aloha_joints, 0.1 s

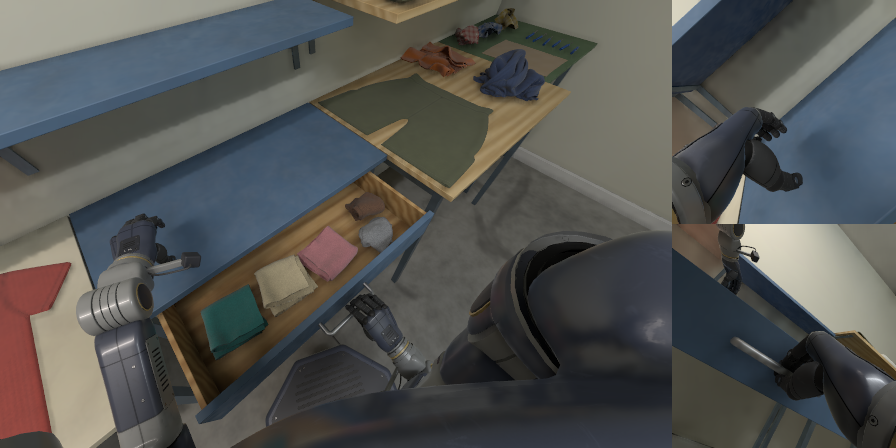R joints 65 -37 7 76 96 -104 -140, 262 -118 706, 82 37 -45, 41 18 89, 0, tips 15 41 123, 21 48 124, 5 45 123, -12 49 119, -28 55 108. L joints -54 -6 61 121 0 -53 6, 494 267 875, 46 8 -88, -87 -14 -47, 68, tips 15 -5 124, 21 -88 126, 4 -88 125, -12 -89 121, -27 -89 109. Torso joints 524. Base. Head -18 56. Camera 99 -22 1374, 53 -17 -83, -31 -95 0
[-0.946, -0.110, 1.067, 2.111, 0.000, -0.924, 0.103, 0.71, 0.015, -0.005, 0.124, 0.021, -0.088, 0.126, 0.004, -0.088, 0.125, -0.012, -0.089, 0.121, -0.027, -0.089, 0.109, 1.134, -0.649, 0.118, 1.323, 1.672, -1.817, -2.442, 0.00, 0.015, 0.041, 0.123, 0.021, 0.048, 0.124, 0.005, 0.045, 0.123, -0.012, 0.049, 0.119, -0.028, 0.055, 0.108, 0.524, 0.000, 0.000, 0.000, -0.315, 0.976]

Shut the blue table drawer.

[-0.945, -0.113, 1.066, 2.110, 0.001, -0.922, 0.106, 0.71, 0.015, -0.005, 0.124, 0.021, -0.088, 0.126, 0.004, -0.088, 0.125, -0.013, -0.089, 0.122, -0.028, -0.091, 0.109, 1.155, -0.649, 0.054, 1.327, 1.675, -1.780, -2.443, 0.00, 0.020, 0.075, 0.104, 0.019, 0.031, 0.115, 0.005, 0.039, 0.119, -0.011, 0.050, 0.120, -0.028, 0.054, 0.108, 0.525, 0.000, 0.000, 0.000, -0.312, 0.975]
